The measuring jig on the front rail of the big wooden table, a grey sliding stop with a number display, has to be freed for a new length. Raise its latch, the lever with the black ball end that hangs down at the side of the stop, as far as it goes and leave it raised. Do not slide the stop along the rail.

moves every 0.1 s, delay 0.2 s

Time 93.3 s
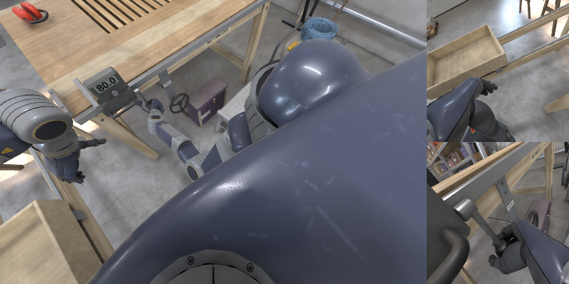C569 R408665368422554532544511589018t515530625i521562626m504563626r488563622l472566609e491619274 L405605280497594533565477572096t515512623i521394624m504394625r487393622l472396602e384530223

R521490484491500491500t500498500i500501500r500498500l500497500
R526485480489500488500t501503499i500498499r500495500l500495500
R524482479487500487500t502510497i500495498m500498499
R520481482487500487500
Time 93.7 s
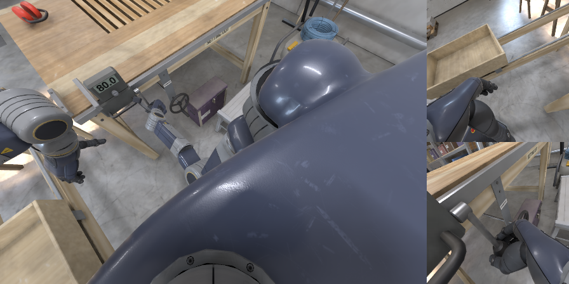C569 R415663362429565526546515587018t515529624i521562625m504562626r488561622l472563609e492618268 L405605280498595533565477572096t515512623i521394624m504394625r487393622l472396602e384530223

R517479484487499487500t502512497
R516476487487499487500i499496499m500497498
R514475490488500488500t502511497i499495499m500496498r500499500l500499500
R512475493489501488500
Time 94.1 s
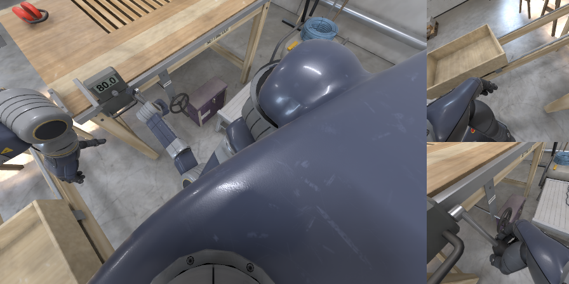C569 R424655353443581511549523584014t515532624i521561625m504562625r488557622l472559609e489615262 L405605280497594533565477572096t515512623i521394624m504394625r487393622l472396602e384530223

R509476495490501490500
R507479497492500491500t502508498m500498499
R506483499494500493500
R504486500495501495500t502506499i500496499m500499500
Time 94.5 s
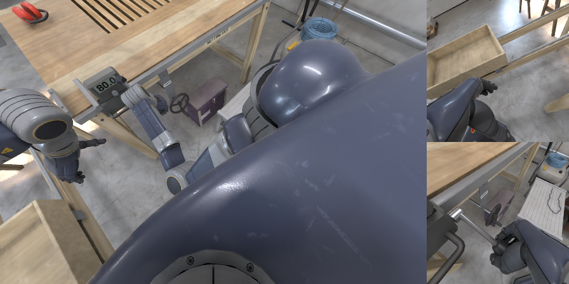C569 R428646349457590496553529580013t515533624i521561625m504560624r488556622l472558609e479608263 L405605280497594533565477572096t515512623i521394624m504394625r487393622l472396602e384530223

R504488501498501497500t501504499e489489504
Rt501503499i499494498
Rt501502499i499495498m501496498
R504491501t500501500i499495499m501496498
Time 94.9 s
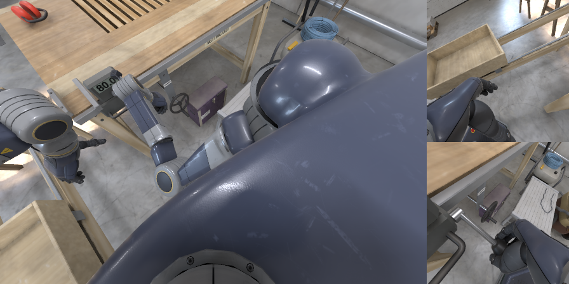C569 R429644347463592490555531578017t515532624i522565626m503564627r488556622l472558609e474603264 L405605280498595532565477572096t515512623i521394624m504394625r487393622l472396602e385530223

Ri499495499m500497498
R503491501t500501500i500498500m500498500
R503491501t500501500i500499500m500499500r500501500l500501500
R504491501t500499499i500500499m500500499r500503500l500503500
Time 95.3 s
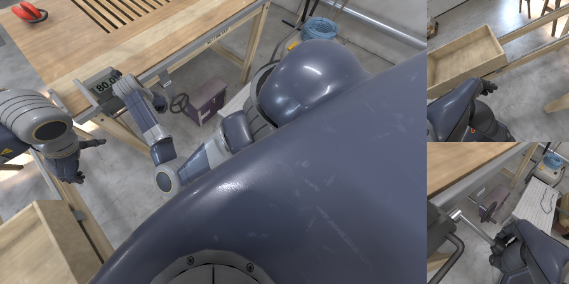C569 R429643348463592490555531578022t515530625i521567627m504566627r488556622l472558609e474603264 L405605280497595533565477572096t515512623i521394624m504394625r487393622l472396602e384530223

R504490501t500498499i500500499m500501498r500504500l500504500
R505488501t501498499i499501499m500501498r500505500l500505500
R507486500t501490500i499507499m500508498r500515500l500513500
R512483496t500482500i499516498m501512498r500520500l500522500
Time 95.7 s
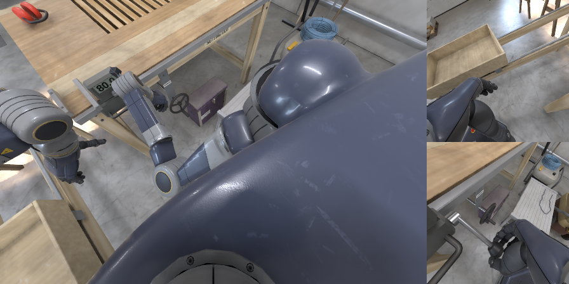C569 R430640348463592491555530578030t515527624i522572627m503571628r488560622l472562609e473602265 L405605280497594533565477572096t515512623i521394624m504394625r487393622l472396602e384530223

R518481492t499476500i500522499m501518499r500525500l499524499
R524482486t499474500i500524500m501522500r500528500l499523496
R528486481t500480500i500517500m500524500r500524500l501518494
R528491478t500486498r500516499l501512495e514506482
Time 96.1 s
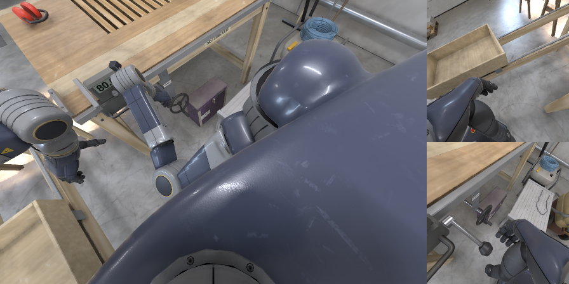C569 R436632346463592491555530578066t515507625i521590626m504586626r488584622l472586609e473602263 L405605280498595533565477572096t515512623i521394624m504394625r487393622l472396602e384530223

R525495479i500504498r500509499
R518498483t500496499i500503499
R512499489
R507499494r500501500
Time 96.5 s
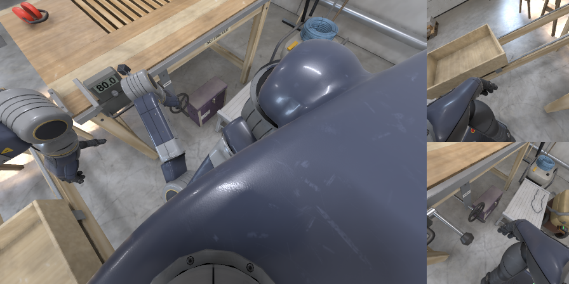C569 R447629337462592491555530578096t515489623i521604625m504606626r487605622l472601604e480605255 L405605280497594533565477572096t515512623i521394624m504394625r487393622l472396602e384530224

hold
hold
R501500500
hold
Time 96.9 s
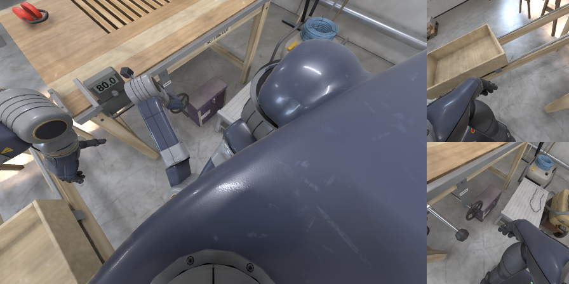C569 R449628334463592491555530578096t515488623i521606624m504606625r487607622l472601604e483606253 L405605280497594533565477572096t515512623i521394624m504394625r487393622l472396602e384530224

hold
hold
hold
hold
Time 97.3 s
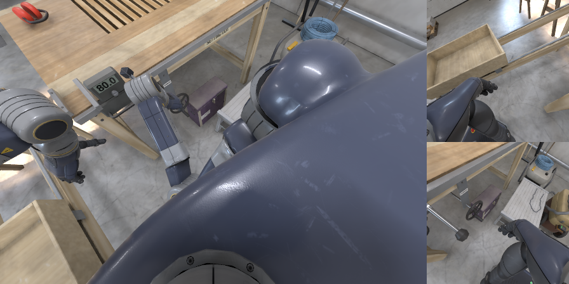C569 R449629334463592491555530578096t515488623i521606624m504606625r487607622l472601604e483606253 L405605280497594533565477572096t515512623i521394624m504394625r487393622l472396602e384530223

hold
hold
hold
hold
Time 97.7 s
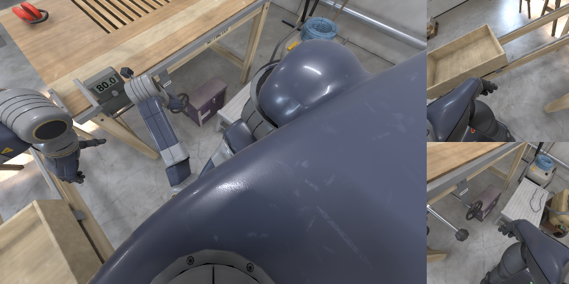C569 R449629335463592491555530578096t515488623i521606624m504606625r487607622l472601604e483606253 L405605280497594533565477572096t515512623i521394624m504394625r487393622l472396602e384530223

done
